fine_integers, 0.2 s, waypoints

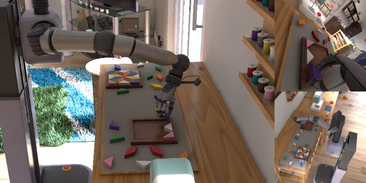R 547 -363 55, -1 1 -100, -69 -72 0, 25, tips 13 18 104, 20 56 105, 5 55 105, -8 34 53. Base. Camera 377 -1762 839, 4 90 -44, 100 -5 -1
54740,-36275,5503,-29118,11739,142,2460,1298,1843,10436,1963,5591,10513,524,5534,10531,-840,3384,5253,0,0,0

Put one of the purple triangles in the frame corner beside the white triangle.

54736,-36303,4577,-29145,11659,157,997,1298,2292,10365,1934,5395,10464,518,5248,10412,-842,3381,5326,-20,-5,1
